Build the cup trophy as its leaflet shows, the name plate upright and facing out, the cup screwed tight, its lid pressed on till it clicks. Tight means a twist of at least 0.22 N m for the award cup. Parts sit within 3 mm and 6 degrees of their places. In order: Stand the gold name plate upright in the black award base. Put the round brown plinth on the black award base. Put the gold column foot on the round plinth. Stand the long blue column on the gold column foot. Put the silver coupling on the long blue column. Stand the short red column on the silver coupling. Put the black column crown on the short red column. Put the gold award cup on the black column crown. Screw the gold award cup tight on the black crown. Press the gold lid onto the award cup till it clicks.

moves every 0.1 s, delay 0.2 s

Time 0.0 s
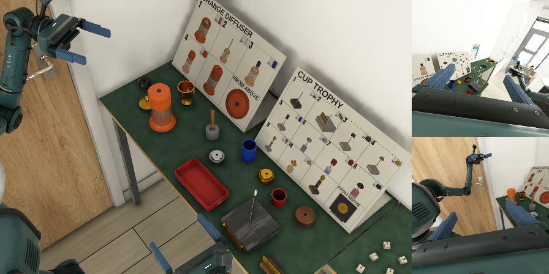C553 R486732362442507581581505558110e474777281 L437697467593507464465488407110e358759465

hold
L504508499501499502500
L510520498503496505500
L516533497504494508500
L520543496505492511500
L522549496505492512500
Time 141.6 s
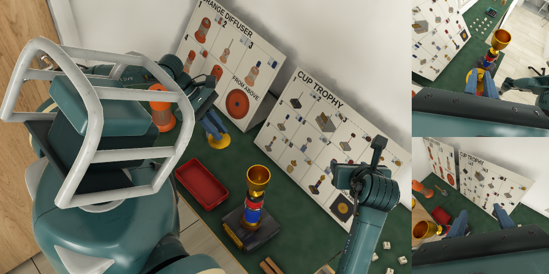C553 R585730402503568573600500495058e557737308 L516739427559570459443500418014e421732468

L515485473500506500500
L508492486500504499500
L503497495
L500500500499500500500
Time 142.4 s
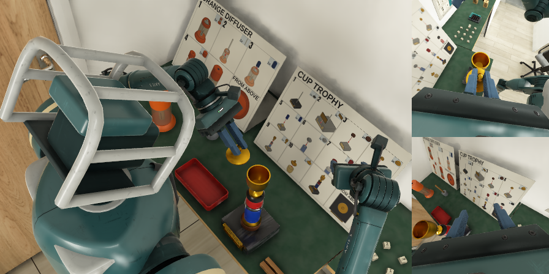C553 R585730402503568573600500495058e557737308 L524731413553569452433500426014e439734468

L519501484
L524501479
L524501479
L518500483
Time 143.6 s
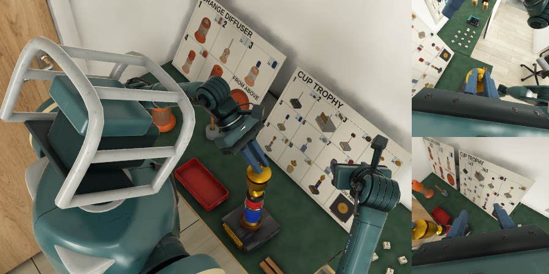C553 R585730402503568573600500495058e557737308 L536735402553569452433500426014e454738462

hold
hold
L500503500
L500505500
L500508500
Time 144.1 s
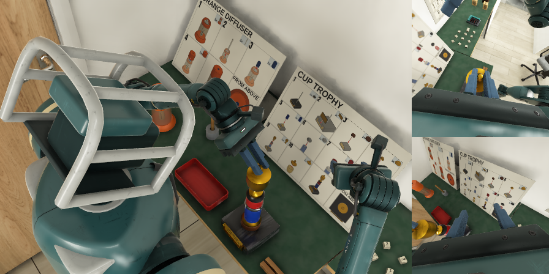C553 R585730402503568573600500495058e557737308 L536736402553569452433500426014e453738462

L500509500
L500509500
hold
hold
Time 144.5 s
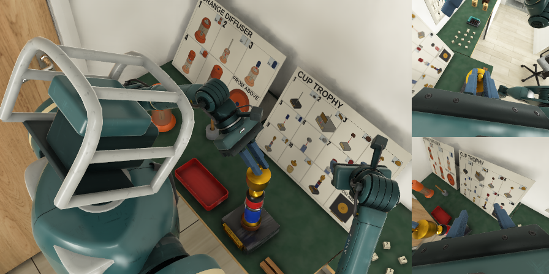C553 R584729402503568573600500495058e557737308 L536736402554568451433500426014e452739462

L500505500
L500502500
L500500500
L500498500
hold
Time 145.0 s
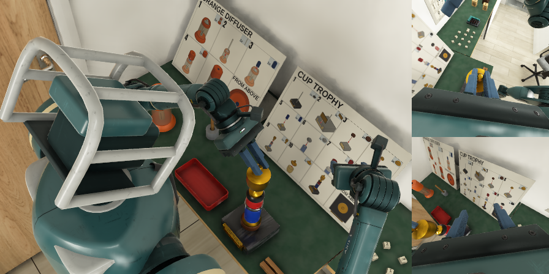C553 R585730402503568573600500495058e557737308 L536736402554569451433500426014e453738462

hold
L500499500500500500520
hold
hold
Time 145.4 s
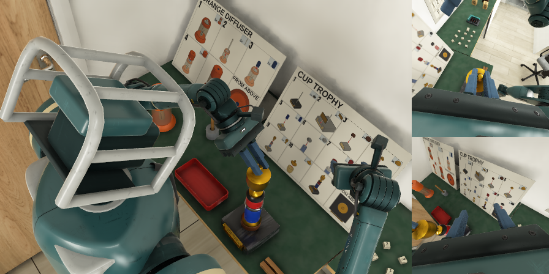C553 R585730402503568573600500495058e557737308 L536736402553569452433500426017e453738462

L500501500
hold
hold
hold
hold
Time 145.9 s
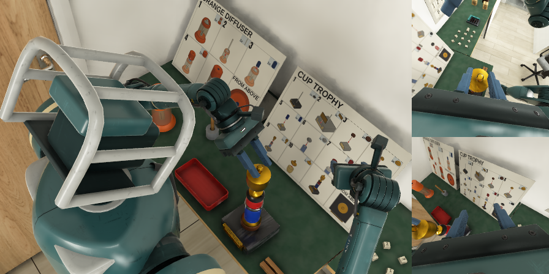C553 R585730402503568573600500495058e557737308 L536736402553569452433500426034e453738462

L493496506
L486491512
L479485518e481493510
L475481522e477491512
L474479523
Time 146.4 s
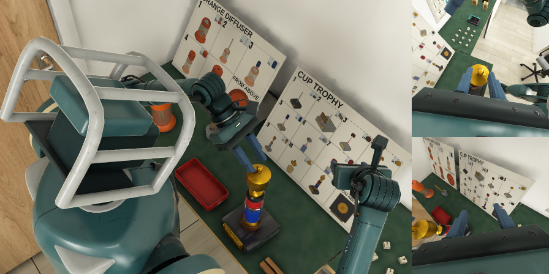C553 R585730402503568573600500495058e557737308 L531732407553569452433500426034e448736465

L475480523
L479484518
L485488513
L492494507
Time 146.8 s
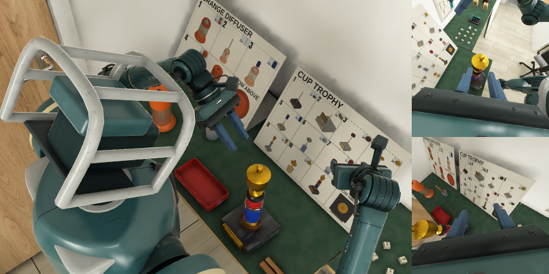C553 R584730402503568573600500495058e557737308 L521724416553569452433500426034e438731470

hold
L500500500
hold
hold
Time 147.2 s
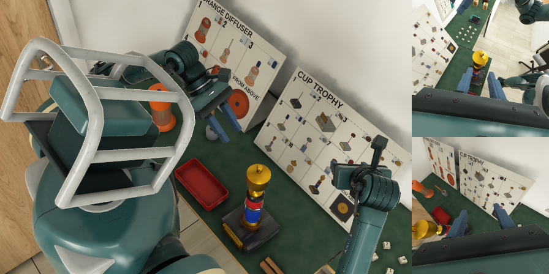C553 R585730402503568573600500495058e557737308 L518722418553569452433500426034e436729471

hold
hold
hold
hold
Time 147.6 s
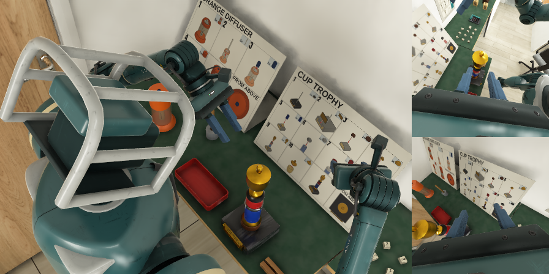C553 R585730402503568573600500495058e557737308 L519722418553569452433500426034e436729471

hold
hold
hold
hold
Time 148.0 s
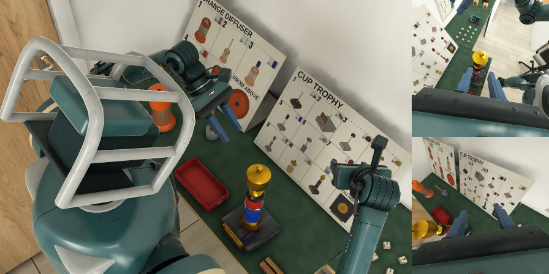C553 R585730402503568573600500495058e557737308 L519722418553569452433500426034e436729471

done
